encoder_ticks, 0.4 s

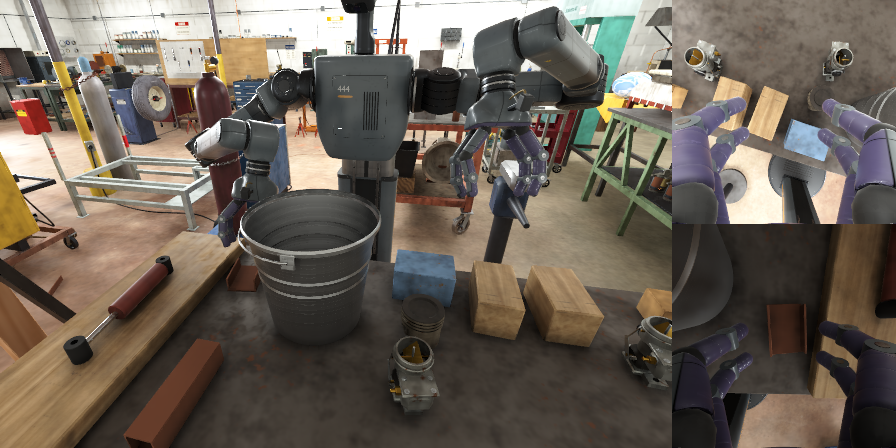R joints 17 58 -21 132 -132 101 -56, 483 -221 110, 30 -10 -95, 15 -98 15, 89, tips 22 -54 176, 22 54 176, -22 54 176, -22 -54 176. L joints 74 93 -53 128 -96 89 -38, 498 334 310, 41 10 -91, 28 -96 2, 96, tips 22 58 176, 22 -58 176, -22 -58 176, -22 58 176. Torso joints 746. Camera 1146 169 558, -85 -21 -48, -23 97 -1
2241,2703,1808,3545,547,3199,1410,89,22,-54,176,22,54,176,-22,54,176,-22,-54,176,2888,3101,1440,3509,961,3065,1616,96,22,58,176,22,-58,176,-22,-58,176,-22,58,176,746

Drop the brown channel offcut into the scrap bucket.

2288,2641,1739,3393,559,3213,1338,90,22,-55,176,22,55,176,-22,55,176,-22,-55,176,2888,3103,1440,3511,961,3063,1616,96,22,58,176,22,-58,176,-22,-58,176,-22,58,176,747
